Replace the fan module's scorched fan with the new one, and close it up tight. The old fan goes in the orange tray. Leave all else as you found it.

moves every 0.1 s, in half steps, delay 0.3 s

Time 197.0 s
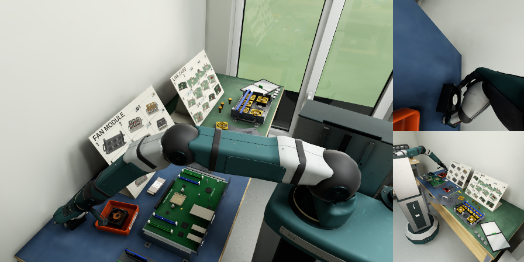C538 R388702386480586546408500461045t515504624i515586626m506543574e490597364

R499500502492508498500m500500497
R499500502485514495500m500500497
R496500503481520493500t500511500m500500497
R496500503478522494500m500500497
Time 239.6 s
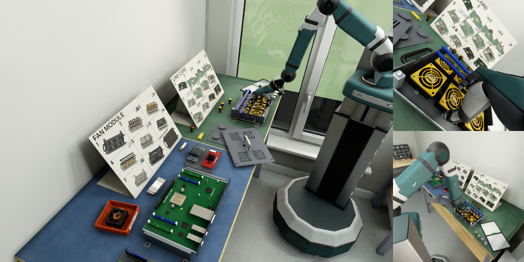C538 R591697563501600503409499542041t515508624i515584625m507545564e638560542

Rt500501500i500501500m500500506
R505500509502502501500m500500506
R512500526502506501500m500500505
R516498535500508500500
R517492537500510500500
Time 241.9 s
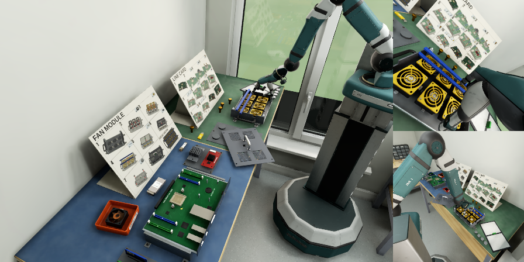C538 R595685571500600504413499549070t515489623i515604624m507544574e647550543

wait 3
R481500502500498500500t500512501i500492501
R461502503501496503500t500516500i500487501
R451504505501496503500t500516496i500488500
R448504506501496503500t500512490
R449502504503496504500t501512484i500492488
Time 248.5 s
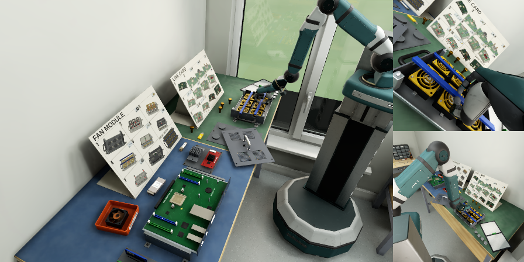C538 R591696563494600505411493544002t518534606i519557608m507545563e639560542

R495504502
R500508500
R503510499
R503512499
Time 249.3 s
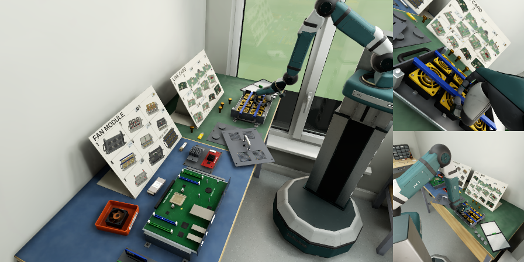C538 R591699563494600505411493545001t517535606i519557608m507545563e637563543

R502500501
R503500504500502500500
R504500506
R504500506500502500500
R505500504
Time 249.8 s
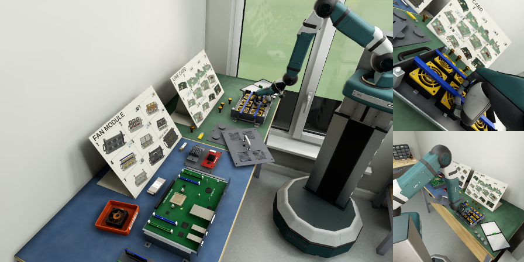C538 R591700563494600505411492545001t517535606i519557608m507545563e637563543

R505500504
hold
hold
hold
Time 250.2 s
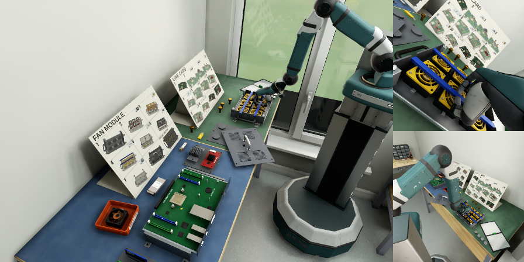C538 R592700564494600505411493546001t517535606i519557608m507545563e637563544

R500500500500502500500
hold
R499500502499502502500
hold
R498500499498502499500
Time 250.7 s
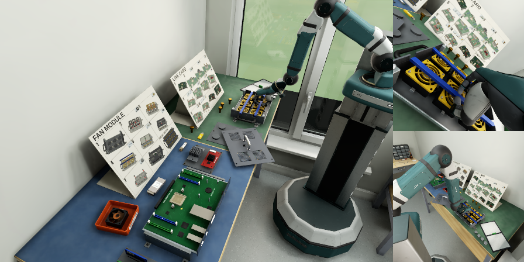C538 R592700565494600505412492546001t517535606i519557608m507545563e637563544

hold
R500500500499502502500
hold
R499500497
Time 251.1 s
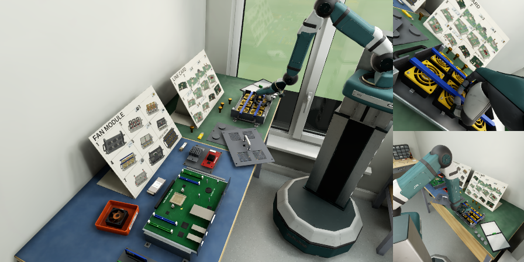C538 R592700565494600503412493547001t517535606i519557608m507545563e637563544

R498500495
R496500494500498500500t501503499i501494496
R496500494
hold
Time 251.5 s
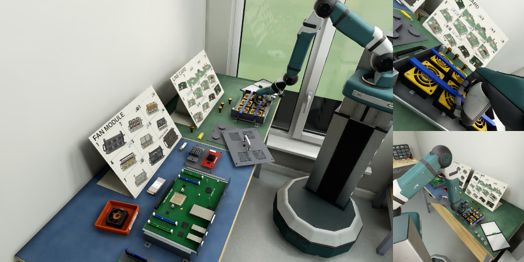C538 R591700564493600503413492548001t517535606i519557608m507545563e637563544

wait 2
Rt500502499i500497498
Rt500501500i500499500
Rt500498500i500502500
Rt500495501i499504500
Rt500491501i499510499m500499503
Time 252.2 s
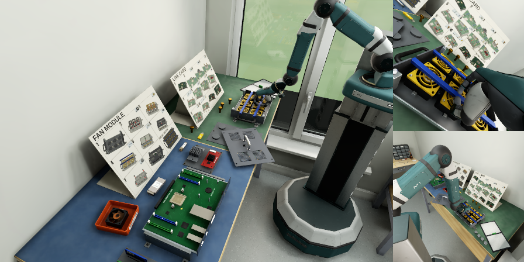C538 R591700563493600503412492547001t517534606i518557608m507545563e637563544

Rt500490502i499509499m500500506
Rt500491502i499505500m500500506
Rt500494500i500501500m500500506
R501496498t500496500m500499505
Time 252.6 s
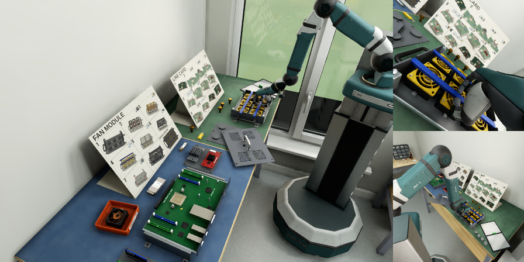C538 R591700564493600503412492547010t517529606i518564608m507544564e637563544

R501482498m500499504
R500466500500500500500t500503500m500500503
R500454500t500505500
R500454500
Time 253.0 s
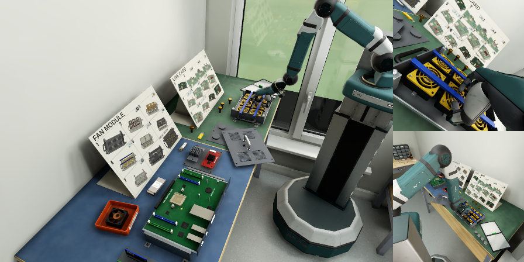C538 R591699563493600503412492547018t517522606i517567608m507544572e638561543

R500460500
R500474500
R500488500
R500498500
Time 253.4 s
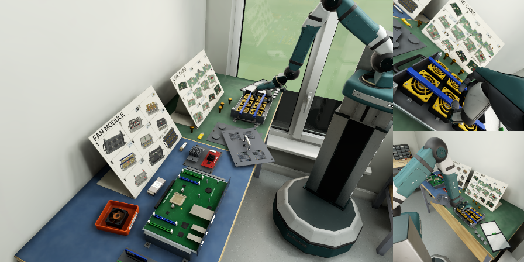C538 R591689563493600503412492547014t517526606i517567608m507544574e643553540

hold
hold
Rt500500501i499501502
Rt501494509i498509511
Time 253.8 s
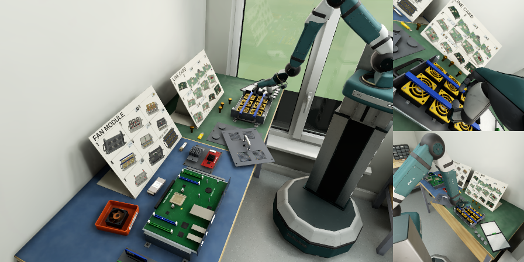C538 R591687563493600503412492547014t517527606i517567608m507544574e644552540

Rt500481517i497523517
Rt500468516i499531514
Rt498469508i500525505
Rt498479500i501515499
Ri501506498
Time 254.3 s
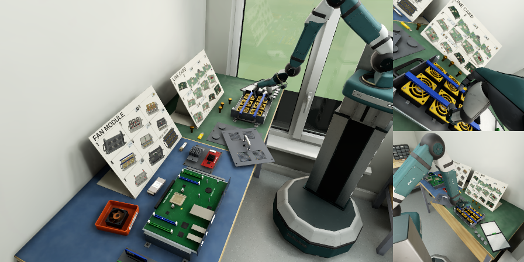C538 R591687563493600503412492547043t518509623i514590625m507544574e644552540

Rt499496499
Ri500503499
hold
R500496504t500508502i500491501
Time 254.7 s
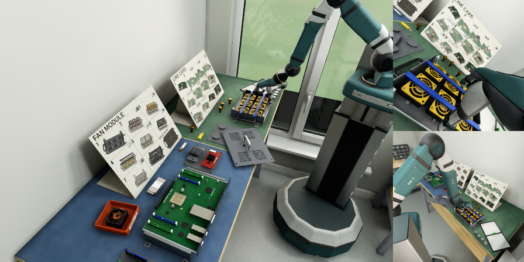C538 R591687563493600503412492547070t516488623i515603625m507544574e644552540

R503482517500504500500t500511501i500488501
R510474538501508498500t500515501i500487501
R518484569499514497500t500511500i500489500
R523494594500520496500t500511500i500489500
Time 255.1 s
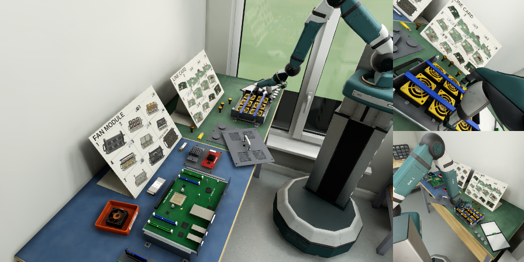C538 R591685565493600503413492548060t516494625i515595626m507544574e645551540

R526500606500520496500t500512500i500489500
R527500609500520496500t500511500i500489500
R531500611500520496500t500510500i500495500
R531500611500518496500t500508500i500495500
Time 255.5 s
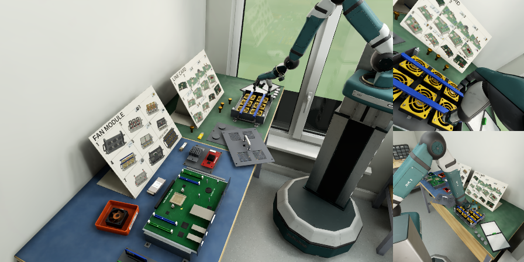C538 R595683583496600503419495559039t516509625i515582626m507544574e650551547

R529498610500518496500t500500499i500496499
R532500609499516497500t500499500i500498500
R531502611501516498500t500501500i500498500
R528514603501514498500t500506499i500495499m500500499
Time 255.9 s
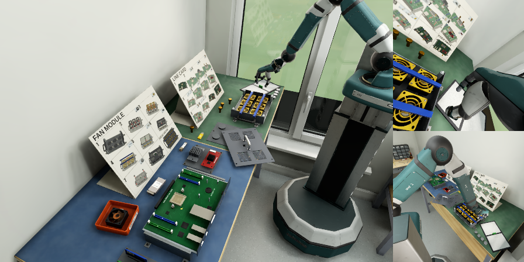C538 R601683606500600502429498570025t515519625i515574626m507544574e654554557

R523542580499510497500t500501500i500499500m499500500
R518564555501506498500t500501500i500501500
R509562527m500500501
R504546506
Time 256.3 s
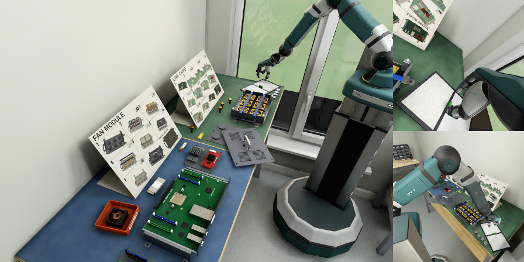C538 R607688627502600502436500577021t516521624i516571625m506544574e657562567

R503524499500500500500
hold
hold
R502510501
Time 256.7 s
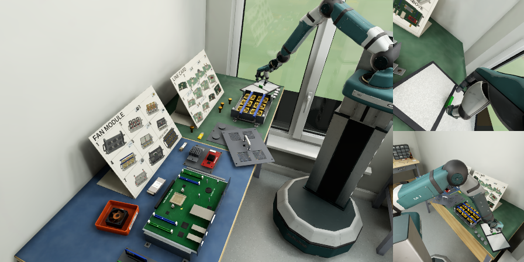C538 R608698631503600502437500578024t515520624i516573625m506544574e656571572

R501522503
R499526502
R500522500
hold
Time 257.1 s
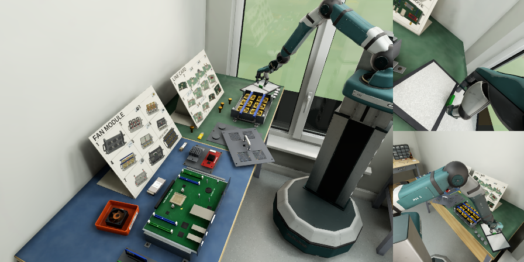C538 R608700631503600502437500578024t515520624i516573625m506544574e655573572

hold
R500500500
Rt500505500i500496500
hold
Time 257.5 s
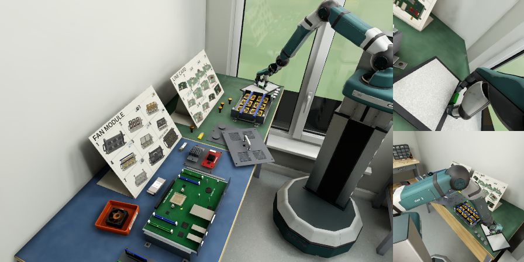C538 R608703631503600502437500578024t515520624i516573625m506544574e655575573

Rt500505500i500496500
Rt500504500i500496500
Rt499504500i499496500
Rt499504500i499496500
Rt499500500i500499500
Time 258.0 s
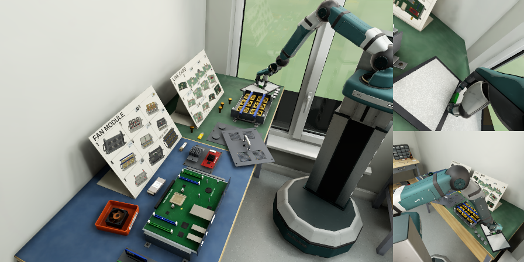C538 R608703631503600502437500578017t516525624i516569625m506544574e655575573

Rt501505499i501494499m500500499
Rt501511497i502488497m500500497
Rt501516495i502485495
Rt501515496m500500497
Rt501516496i502484496m500500497
Rm500500497
Rm500500497
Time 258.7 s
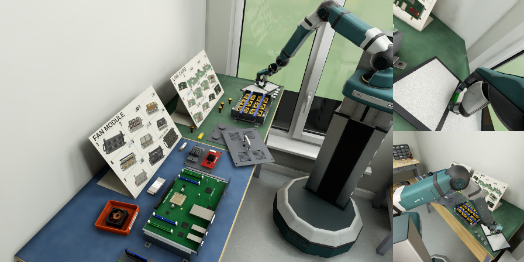C538 R608703631503600502437500578012t515528624i515566625m506544572e655575573

Ri502484495m500500497
R500494500
R500482500m500500497
R500466500
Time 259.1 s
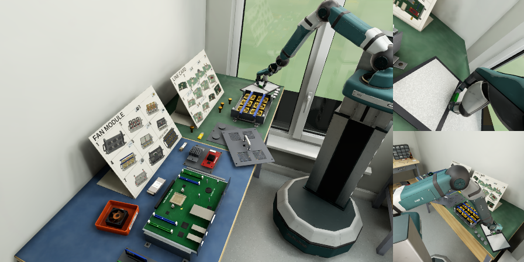C538 R608703631503600502437500578012t515528624i515565626m507544568e655575573

R501450498i503485495m500500497
R500440500
R500436500
R500434500m500501499
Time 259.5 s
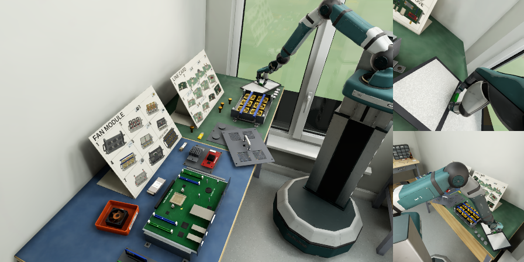C538 R608696631503600502437500578012t515528624i515565625m507544565e656570571

R500434500
R495444487500498500500
R484460459500494500500
R473476436500490500500
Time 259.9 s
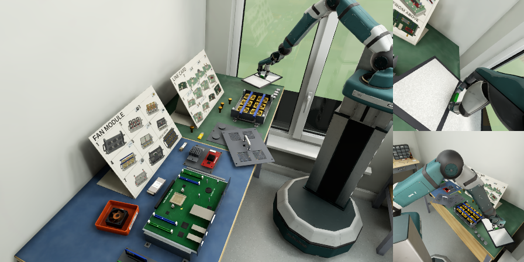C538 R608682631503600502437500578012t515528624i516565625m507545563e659560566

R468490420500486500500
R463498411500484500500
R462500408500482500500
R461500407498482499500
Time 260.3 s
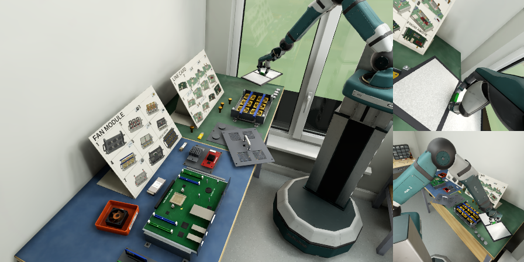C538 R603676619502600503432500573012t515528624i516565625m507545563e659553559

R462500408498482499500
R461500407499482502500
R461500407499482502500
R461500406498480499500t502517495
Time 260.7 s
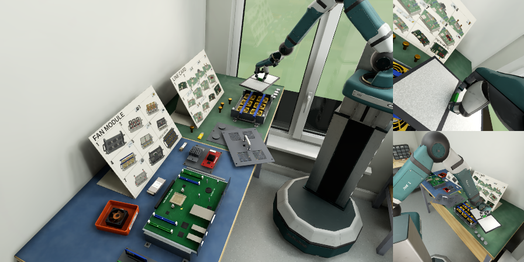C538 R595676599502600503422500563012t515528624i516565625m507545563e655549551

R461500406498480499500
R463506411499480502500
R467516417499482502500
R476528439498488499500
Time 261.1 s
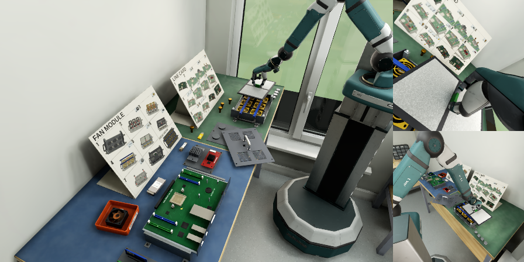C538 R587676579502600503414500551012t515528624i516565625m507545563e650547542

R488540470498494499500
R494536490
hold
R501502498
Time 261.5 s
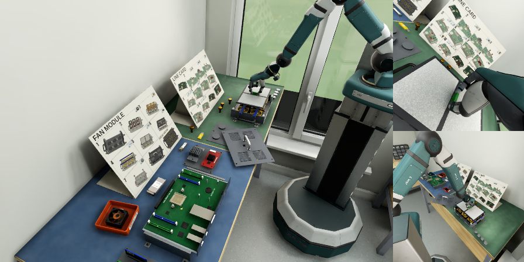C538 R583682567501600503409500543012t515528624i516565625m507545563e645551539

hold
hold
R500510500499502502500t503516495
R498520499498504504500
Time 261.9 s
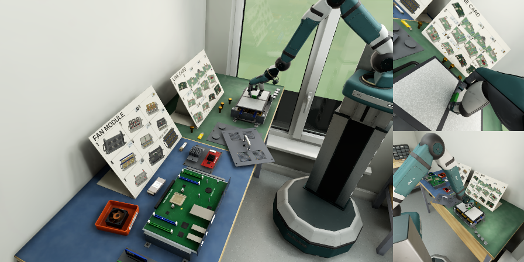C538 R583684567501600503409500542012t515528624i516565625m507545563e643552539

R500522500
R500520500
R500518500
R500516500
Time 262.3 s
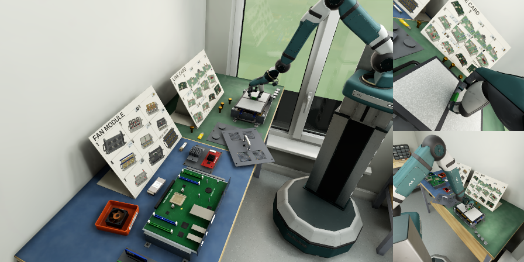C538 R582688567500600502410499544012t517528624i516565625m507545563e641555540

R501514498
hold
hold
R500500500
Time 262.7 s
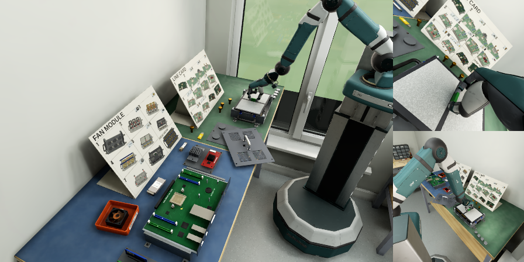C538 R582690567499600502410498544012t516528624i516565625m507545563e640556541

R500490500
R500482500
R503474499
R503482499
hold
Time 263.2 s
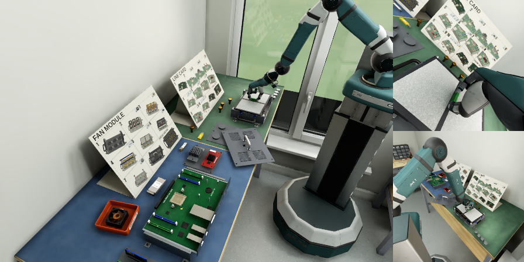C538 R582688567500600502410499544012t517528624i516565625m507545563e642555540

hold
hold
R500504500503498499500
R500508500504494500500
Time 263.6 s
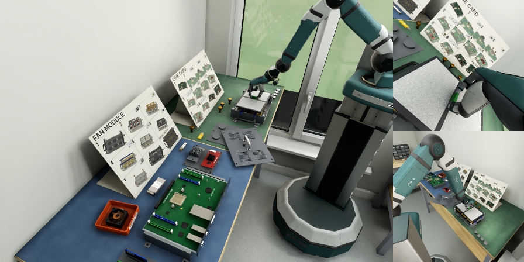C538 R582685567500600502410499544012t517528624i516565625m507545563e643553540

R500510500504494500500
R501510498503496499500
R501512498
R500516500t500516496
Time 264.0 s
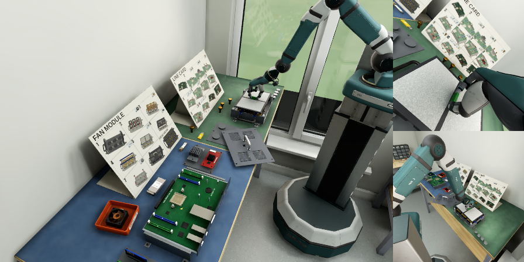C538 R582687567500600504409498542012t517528624i516565625m507545563e642554540

R500516500
R500514500
R500508500
hold
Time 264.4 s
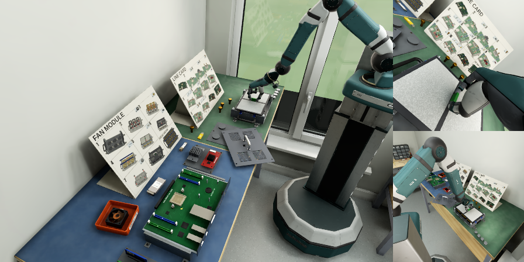C538 R582690567500600505409498540012t516528624i516565625m507545563e640557541

hold
hold
R500502500499504502500t501512497i501489497
Rt500504499i500496499
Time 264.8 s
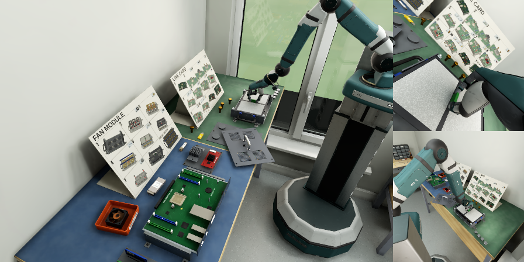C538 R582691567500600505409498541012t516528624i516565625m507545563e640557541

Rt500499500i500501500
R500502500500500500500t500497500i500503500
Rt500496500i500504500
hold
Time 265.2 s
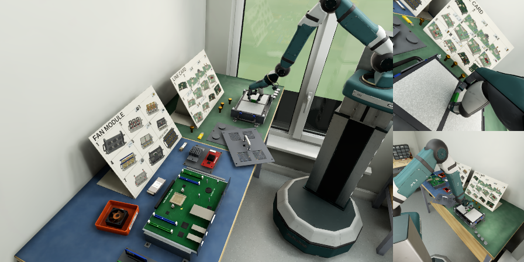C538 R582691567499600504409498542014t515527624i516566625m507545563e640557541

hold
Rt501498500
R500496500
R500482500t500499500
R500466500m500499504
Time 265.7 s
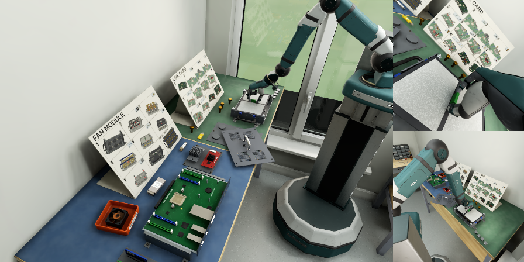C538 R582691567499600504409498542019t515523624i516570625m507545563e640558541

R500460500i500501500m500499506
R500464500m500500506
R500478500m500500506
Rm500500505
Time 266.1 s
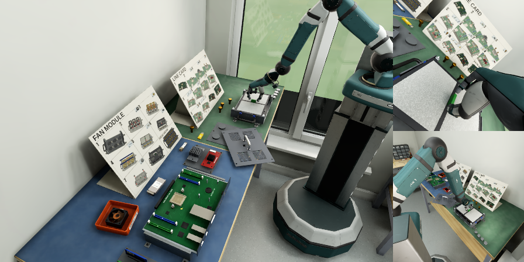C538 R582686567499600504409498542020t516522624i516570625m507544565e643553539

Rm500499504
hold
hold
Rt499496501i500505501m499500505
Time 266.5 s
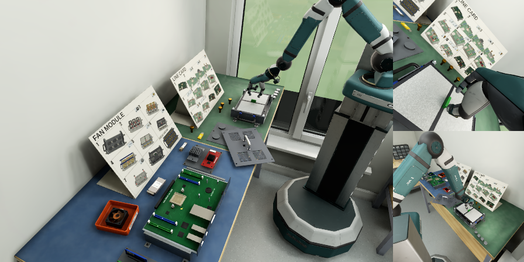C538 R582683567499600504409498542020t515522624i516571625m507544572e644551539

Rt499486502i501516502m498505522
Rt500474501i502523501m497527544
Rt500471498i504524499m499552545
Rt501479497i504519497m500552528
Rt500489497m500536509
